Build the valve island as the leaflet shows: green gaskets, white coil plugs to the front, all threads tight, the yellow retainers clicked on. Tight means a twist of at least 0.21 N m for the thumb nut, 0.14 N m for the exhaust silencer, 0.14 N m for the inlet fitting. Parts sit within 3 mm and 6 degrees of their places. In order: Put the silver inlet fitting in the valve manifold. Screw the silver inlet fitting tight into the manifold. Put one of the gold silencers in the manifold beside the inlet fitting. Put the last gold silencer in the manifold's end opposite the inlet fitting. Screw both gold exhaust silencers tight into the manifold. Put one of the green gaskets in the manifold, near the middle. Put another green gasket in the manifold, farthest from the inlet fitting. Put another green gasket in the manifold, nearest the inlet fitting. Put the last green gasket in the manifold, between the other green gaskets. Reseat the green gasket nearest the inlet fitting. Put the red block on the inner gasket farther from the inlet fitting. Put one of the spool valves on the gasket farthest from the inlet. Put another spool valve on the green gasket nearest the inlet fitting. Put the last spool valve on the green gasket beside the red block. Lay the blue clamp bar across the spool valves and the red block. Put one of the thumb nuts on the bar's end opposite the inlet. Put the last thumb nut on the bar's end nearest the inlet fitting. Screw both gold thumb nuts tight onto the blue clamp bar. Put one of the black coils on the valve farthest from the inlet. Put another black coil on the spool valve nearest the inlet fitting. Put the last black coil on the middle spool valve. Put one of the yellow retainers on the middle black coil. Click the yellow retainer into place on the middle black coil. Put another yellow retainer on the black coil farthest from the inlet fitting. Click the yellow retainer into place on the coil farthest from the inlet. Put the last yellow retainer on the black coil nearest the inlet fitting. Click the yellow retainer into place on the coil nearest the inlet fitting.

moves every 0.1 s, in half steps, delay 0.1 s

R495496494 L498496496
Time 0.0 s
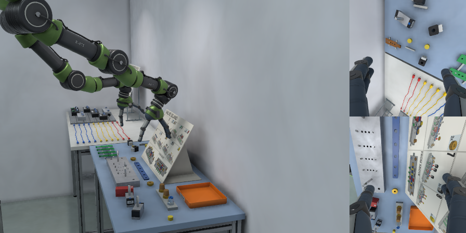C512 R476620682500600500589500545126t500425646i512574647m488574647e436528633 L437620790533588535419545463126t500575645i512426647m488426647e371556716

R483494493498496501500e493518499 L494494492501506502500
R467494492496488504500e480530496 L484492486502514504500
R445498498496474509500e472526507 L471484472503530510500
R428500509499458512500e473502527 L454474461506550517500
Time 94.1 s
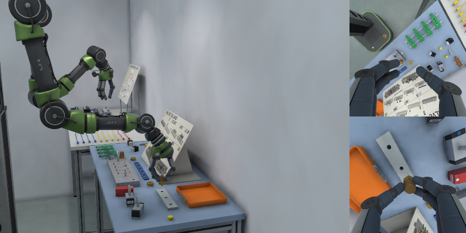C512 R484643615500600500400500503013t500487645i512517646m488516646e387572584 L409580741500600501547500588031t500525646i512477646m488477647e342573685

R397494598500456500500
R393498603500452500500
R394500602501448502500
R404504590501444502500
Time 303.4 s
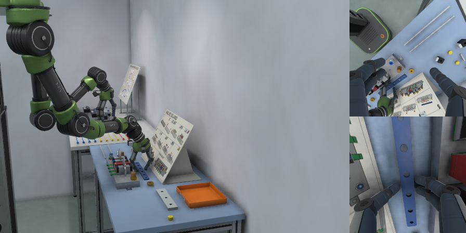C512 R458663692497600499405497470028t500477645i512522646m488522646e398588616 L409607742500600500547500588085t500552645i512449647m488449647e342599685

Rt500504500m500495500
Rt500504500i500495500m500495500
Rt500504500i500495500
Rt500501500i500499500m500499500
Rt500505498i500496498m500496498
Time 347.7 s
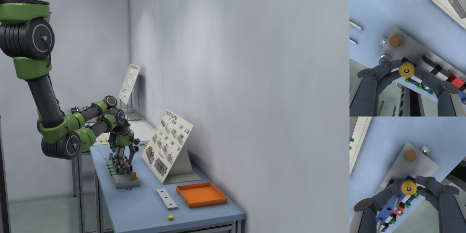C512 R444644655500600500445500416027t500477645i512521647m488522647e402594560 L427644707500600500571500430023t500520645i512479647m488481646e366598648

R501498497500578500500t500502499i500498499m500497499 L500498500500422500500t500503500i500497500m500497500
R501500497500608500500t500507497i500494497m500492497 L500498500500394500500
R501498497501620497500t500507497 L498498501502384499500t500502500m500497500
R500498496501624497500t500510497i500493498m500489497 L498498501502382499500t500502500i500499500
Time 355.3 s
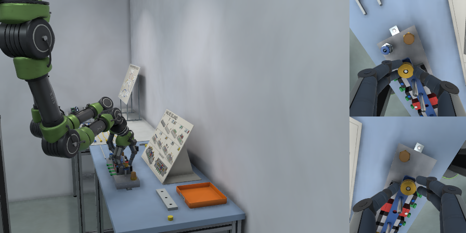C512 R444644655500600499440500420032t500475645i512524646m488525647e402594560 L428644707499600501592501461019t500517643i512482646m488480646e363598645

L499496498500568500500t500481491m500517494
Ri500501500 L500496500500532500500
Lt500482492i500516494m500516494
hold
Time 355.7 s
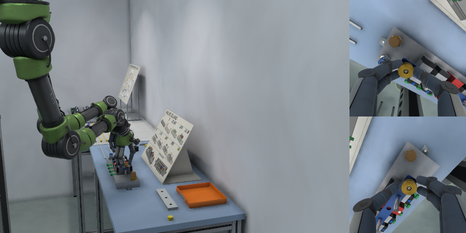C512 R444644655500600500447500416033t500474646i512524646m488524647e402594560 L428644707500600500571500429019t500517643i512482646m488480646e366598649

hold
Rt500506500i500496500m500495500 L500496500500496500500t500489496i500510497m500509497
R497500499500502500500 L499496498500488500500t500498500i500502500m500502500
Rt500506500m500495500 L498496501500456500500t500501500i500499500m500499500
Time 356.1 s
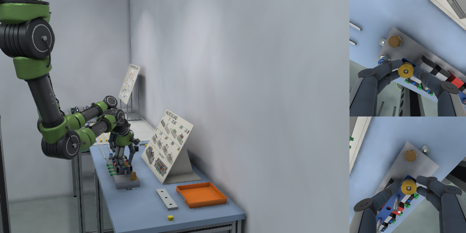C512 R444644655500600500446500416027t500478646i512523646m488522647e402594560 L428644707500600500572500430020t500517644i512482646m488479646e366598649

R496500497500510500500i500496501m500496500 L498498501501420502500t500502500i500498500m500498500
R500498496500542500500t500504499i500499500m500497499 L498498501500394500500t500502499i500497499m500498499
R500498496500578500500t500510496i500494498m500492497 L499498498500384500500
R500498496499608498500t500515494i500491497m500489496 L497498499502382499500m500500499
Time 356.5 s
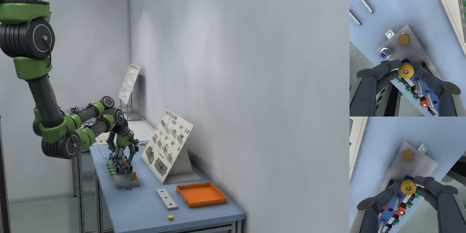C512 R444644655499600500430499429022t500480646i512519646m488520647e402593561 L428644708499600500597501477026t500520643i512479646m488477645e361599642

R500498496499618498500t500512495i500493498m500490497 L497498499502382499500m500501500
R500498496499622498500t500512496m500489497 L497498499502382499500t500501501i500498501m500500501
R500498496499624498500t500511496i500496499 L500498500504388498500t500502501
R500498496499624498500 L500498500504422498500t500502501
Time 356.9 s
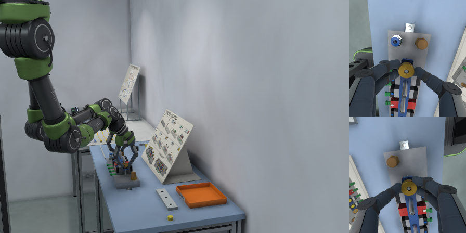C512 R444644654499600500400499493020t500482645i512517646m488520647e402590570 L427644708499600499589501546027t500521644i512477646m488477646e356599635

R500498496499616498500t500510497 L502498499504460498500t500502501i500499500
R501498497499582498500t500509497i500496499m500489497 Lt500503501i500499500m500499500
Rm500490497
Rt500508497m500491497 L498498496i500499500
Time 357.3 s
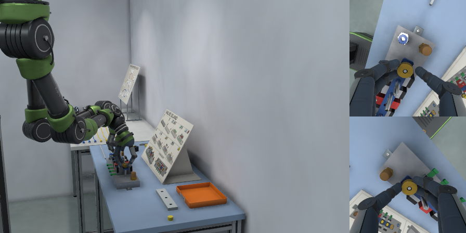C512 R444644654500600500411500545020t500482645i512518646m488521647e404585579 L428644708500600500579499561031t500524645i512476646m488476646e355599634

R501498497500502500500t500507498i500497499
Rm500489497
Lt500501500
Rt500505499i500497499m500491498 Lt500497500i500504500m500503500
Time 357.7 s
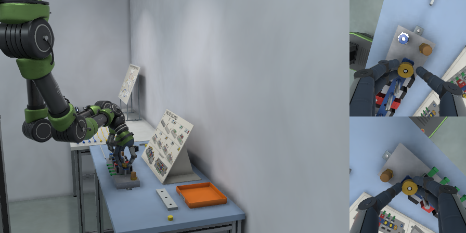C512 R444644654500600500412500547020t500483645i512518646m488522647e404585579 L428644708500600501580499561032t500525645i512476646m488476646e355599634

R501498497500496500500t500502499i500499499m500497499 Lm500504500
R502498499500488500500t500499500i500501500m500501500 L498498496498502501500i500505500
R500498500501454502500t500498500i500502500m500502500 Lt500497500i500504500m500499500
R500498500501418502500t500496500i500503500m500503500 L501498497500508500500t500499500i500502500m500501500
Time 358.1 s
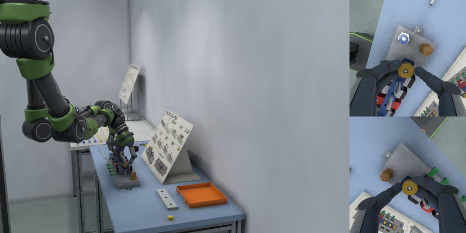C512 R444644654500600499408500539023t500481645i512520646m488523647e404585578 L427644708500600500580500560025t500521645i512480647m488478646e355599634

R500500500502390499500t500496500i500504500m500504500 L501498497500540500500t500490496i500508497m500508497
R498498501502380499500t500494500i500504501m500502500 L500498496500576500500t500481492i500515494m500516495
R498498501502378499500 L500498496500604500500t500480491i500518493m500517494
R498498501502378499500m500499499 L500498496500616500500t500487495i500512496m500510497
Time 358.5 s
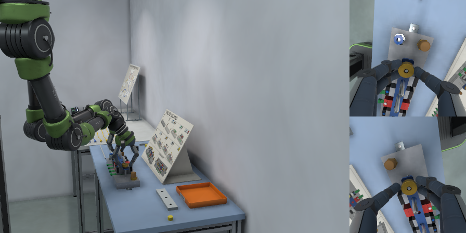C512 R444644655499600499404499472033t500475645i512524647m488526647e402591568 L428644708499600500596501528020t500518644i512481646m488481645e357599636

R497500499502380499500 L500498496499620498500t500483493i500515495m500513496
R497498499504386500500 L498498496499620498500t500486495i500513496m500511497
R497498499504420500500 L498498496499620498500t500484494i500515495m500513496
R500498500 L498496496499612498500t500481492i500517494m500515495
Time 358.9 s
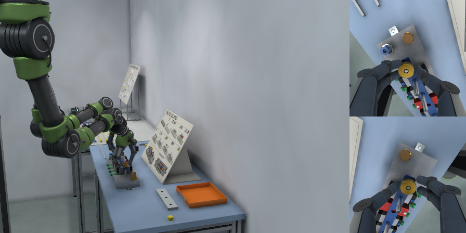C512 R444644655500600499438499422034t500474645i512525647m488525646e402593562 L428644707499600500594501466020t500518644i512481646m488481646e361599642

R500498500502488499500 L499496498499580498500t500479491i500518493m500516494
Lt500480491
hold
Lt500481492i500517494m500515495
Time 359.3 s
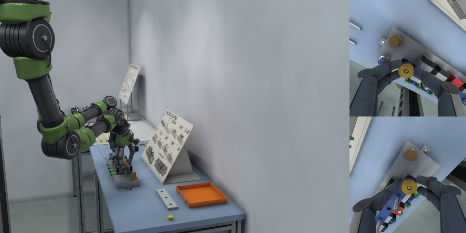C512 R444644655500600500446500416034t500474645i512525647m488525646e402594560 L427644707501600500570499429020t500518644i512481646m488481646e366598649

L499498498501500502500
Lt500484494i500515495m500513496
Lt500488496i500511496m500510497
Rt500504500i500495500m500497500 Lt500491497i500508497m500507498
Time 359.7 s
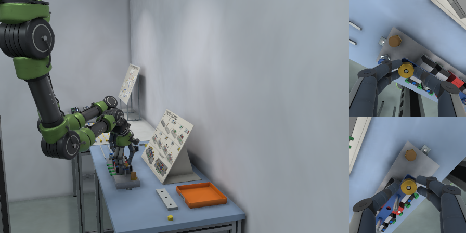C512 R444644655500600500446500416034t500474645i512525647m488525646e402594560 L427644707500600500570500429020t500518644i512481646m488481646e366598649

Rt500505500i500494500m500496500 L499498498500498500500t500497499i500503499m500503499
Rt500505500m500496500 L499498498500490500500t500500499i500499500m500499500
R499498498500502500500t500504500i500496499m500496500 L500498500500456500500t500502500i500498500m500498500
R499498498500510500500t500503500m500496500 L500498500500420500500t500502500i500497500m500497500
R498498496498542501500t500504498i500496498m500497499 L500498500500394500500t500502500
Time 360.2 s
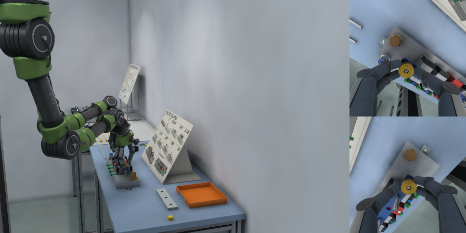C512 R444644655500600500445500416024t500480646i512519647m488521646e402594560 L428644707499600500580500440024t500520644i512479646m488478646e364598646

R498500496498578501500t500509497i500492498m500493498 L499498498502384499500t500501500
R500500496500606500500t500513495i500489497m500490497 L497498499502382499500
R500498496502618499500t500513495i500490497m500491497 L497498499502382499500t500502500i500498500
R500498496501622497500 L497498499502384499500t500503501m500499500
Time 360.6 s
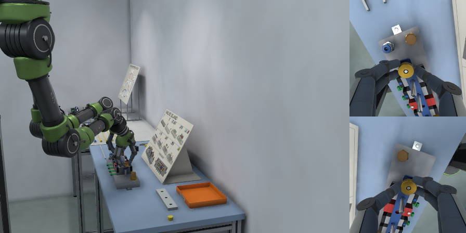C512 R444644655499600500414499449020t500481645i512517646m488519646e401592565 L428644708499600499600501504027t500522644i512477646m488477646e358599638

R500498496499624498500t500511496i500492497m500493498 L499498498502390499500t500503501
R500498496499624498500t500510496 L500498500504422498500t500503501
R500498496499616498500 Lt500502501m500499501
R500498496499582498500
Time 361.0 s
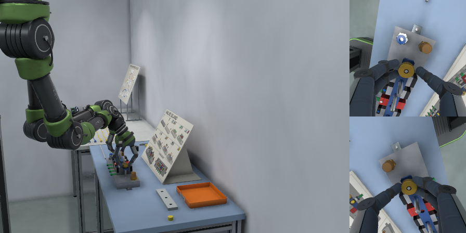C512 R444644654500600500402499521019t500482644i512517646m488519646e403587576 L428644708500600499581500559032t500525645i512476646m488476646e355599634

hold
hold
R501496497500502500500t500510496i500490497m500491497 L500496496500500500500
hold
